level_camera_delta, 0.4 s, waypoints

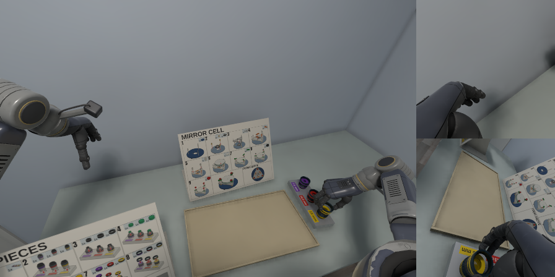R 448 628 371, 0 100 0, -99 0 14, 35, tips 15 21 124, 24 71 125, 6 71 125, -10 42 56, -22 42 51. L -332 352 382, 0 100 0, 24 0 -97, 96, tips 15 12 123, 21 -106 124, 4 -106 125, -13 -107 122, -28 -104 102. Base. Camera 717, 0 63 78, 100 0 0

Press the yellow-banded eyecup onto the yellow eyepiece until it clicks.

R499505499500500500484t505541484i497478493m500482493r500501501l501499501 L500500500500500500500 B500500500
